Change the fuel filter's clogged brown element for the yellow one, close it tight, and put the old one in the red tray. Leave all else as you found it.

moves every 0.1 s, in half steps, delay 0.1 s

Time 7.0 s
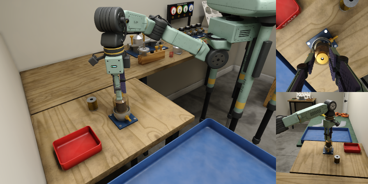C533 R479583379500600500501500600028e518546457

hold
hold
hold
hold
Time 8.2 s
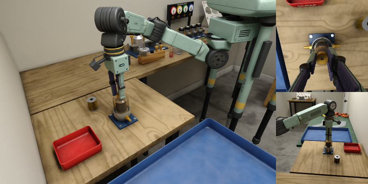C533 R479583379500600500440500580024e516548457

R498500500500386500500
R498500500500388500500
R498500500500388500500
R498500500500388500500
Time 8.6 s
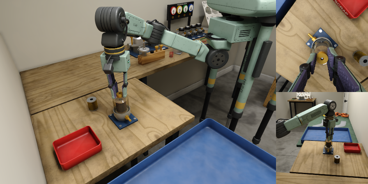C533 R479583379500600500401500511024e515551457

R498500500500388500500
R498500500500390500500
R498500500500390498500
R498500498500388498500
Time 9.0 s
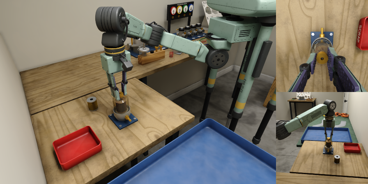C533 R479583379500600500424500435024e514554456

R498500498500386500500
R498500498500390500500e500500498
R498500498500386500500e504492502
R498500498500388500500
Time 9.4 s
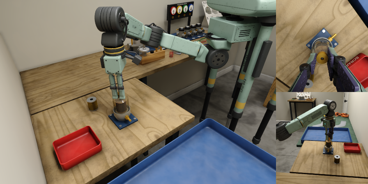C533 R479583380500600500494500400024e514555456

R498500498500388500500
R498500498500392500500
R500500498500408500500
R500500498500426500500
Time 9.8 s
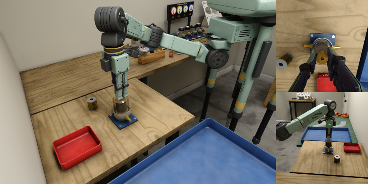C533 R479583380500600500567500426024e513556456

R500500498500456500500
hold
hold
hold
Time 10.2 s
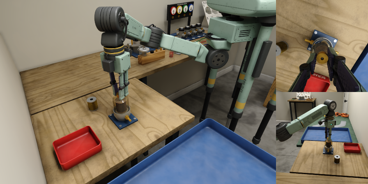C533 R479583380500600500584500446024e513556455

R500500498500528500510
R500500498500558500509
R500500500500586500500
R500500502500604500500
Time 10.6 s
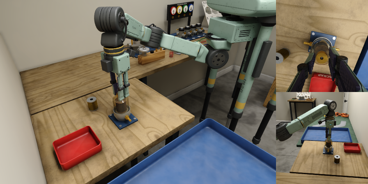C533 R479583379500600500567500426033e513556455

R500500500500610500500
R500500500500614500500
R500500500500612502500
R500500500500612500500
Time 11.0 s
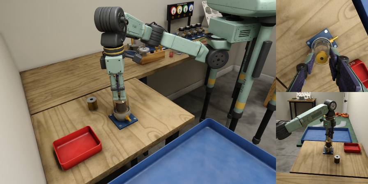C533 R479583379500600500492500400033e514554456

R500500500500614500500
R500500500500614500500
R500500500500612500500
R500500500500614500500
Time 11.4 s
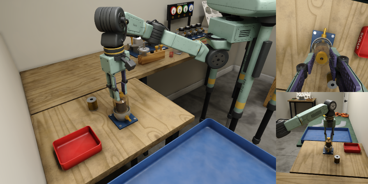C533 R479583379500600500422500438033e515551456

R500500500500612500500
R500500500500612502500
R500498500500614502500
R500500500500614500500
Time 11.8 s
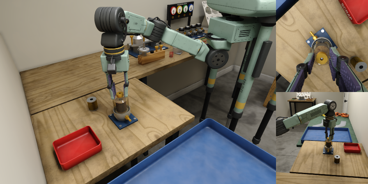C533 R479583379500600501401500515033e516548457

R500500500498612500500
R500500500500614500500
R500500502500614500500
R500500500500612500500e502498502
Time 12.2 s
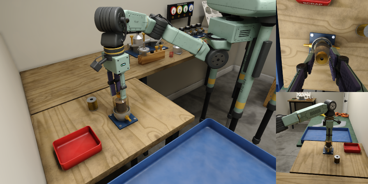C533 R479583379500600500443500582033e518545457

R500500500500614500500
R500500500500612500500e500500500
R500498500500612502500e496506500
R500500500500614500500
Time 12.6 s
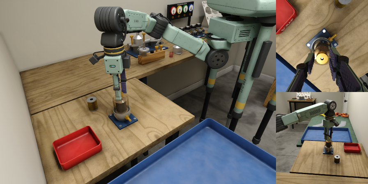C533 R479583379500600500522500598033e519544457

R500502500500614500500
R500500500500612500500e498502500
R500498500500612500500
R498500500500608500500
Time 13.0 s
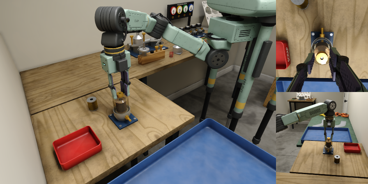C533 R479583379500600500587500550033e519544457

R500500500500594500500
R502500500500570500482
R500500500500516500500
R500500500500460500500
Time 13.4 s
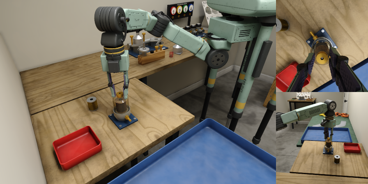C533 R479583379500600500600500493030e520542457

R500500500500418500500
R500500500500396500500
R500500500500386500500
R500500500500384500500
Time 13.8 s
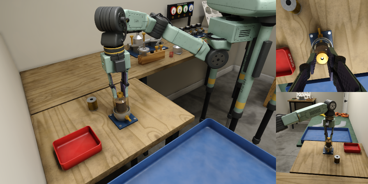C533 R479583379500600500586500551024e519544457

R500500500500384500500
R500500500500388500500
R500500500500386500500
R500500500500386500500
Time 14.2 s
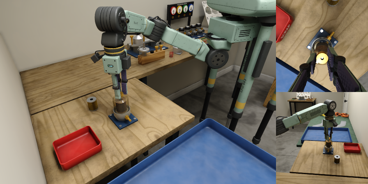C533 R479583379500600500520500598024e517547457

R498500500500384500500
R498500500500386500500
R498500500500386500500
R498500500500386500500
